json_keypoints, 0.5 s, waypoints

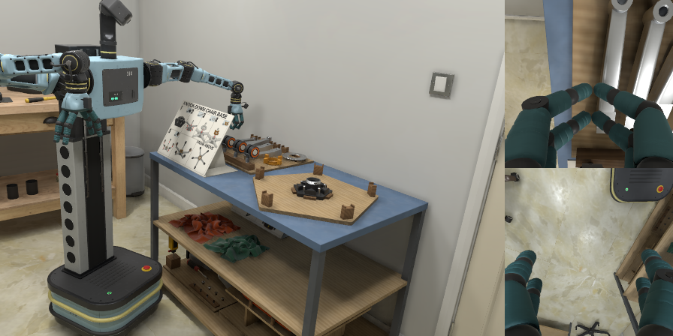R 323 -400 1045, 0 0 -100, 0 100 0, 112, tips 19 -66 131, 19 66 131, -19 66 131, -19 -66 131. L 230 745 866, 1 1 -100, 94 -34 1, 1, tips 19 13 128, 19 -4 127, -19 -5 127, -19 11 128. Base. Camera 1371 -1306 1398, -42 85 -31, 88 46 7
{"right": {"points": [323.3, -399.9, 1164.7, 323.1, -465.8, 1044.8, 323.0, -334.1, 1044.7], "thumb": [18.6, -65.9, 131.2], "index": [18.6, 65.7, 131.2], "middle": [-18.6, 65.7, 131.2], "ring": [-18.6, -65.7, 131.2]}, "left": {"points": [228.8, 744.2, 986.1, 239.7, 741.7, 866.1, 220.1, 748.9, 866.0], "thumb": [18.6, 12.7, 128.4], "index": [18.6, -4.4, 127.0], "middle": [-18.6, -4.9, 127.2], "ring": [-18.6, 11.0, 127.8]}, "base": [0.0, 0.0, 0.000]}

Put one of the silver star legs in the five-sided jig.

{"right": {"points": [323.2, -400.0, 1164.7, 323.1, -465.8, 1044.7, 323.1, -334.1, 1044.7]}, "left": {"points": [250.2, 728.9, 976.6, 277.0, 719.6, 856.8, 226.0, 739.4, 856.3], "thumb": [18.6, 26.5, 130.6], "index": [18.6, -26.3, 131.2], "middle": [-18.6, -26.1, 131.3], "ring": [-18.6, 26.5, 131.1]}}
